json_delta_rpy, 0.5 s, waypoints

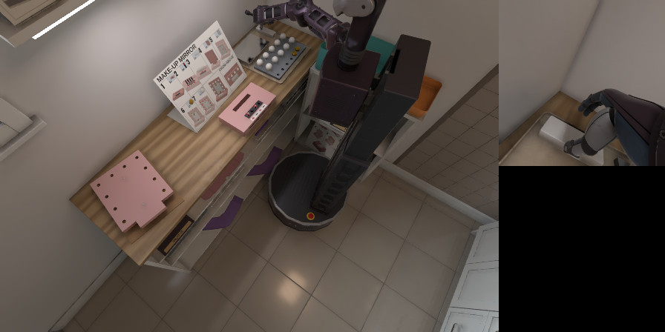R 559 -562 859, 21 -25 -94, -23 -95 20, 52, tips 13 7 105, 20 71 105, 5 72 105, -8 33 55, -18 33 50. Base. Camera 48 683 1817, 21 -38 -90, -91 -42 -4

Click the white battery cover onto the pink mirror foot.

{"arm": {"position": {"x": -5.9, "y": 2.3, "z": -10.8}, "rotation": {"roll": 0.5, "pitch": 0.3, "yaw": 0.0}, "thumb": {"thumb_x": 0.0, "thumb_y": -0.3, "thumb_z": 0.0}, "index": {"index_x": 0.0, "index_y": 0.2, "index_z": 0.0}, "middle": {"middle_x": 0.0, "middle_y": 0.2, "middle_z": 0.0}, "little": {"little_x": 0.6, "little_y": -0.1, "little_z": -0.4}}, "base": {"forward": 0.1, "left": 0.0, "turn_left": 0.0}}
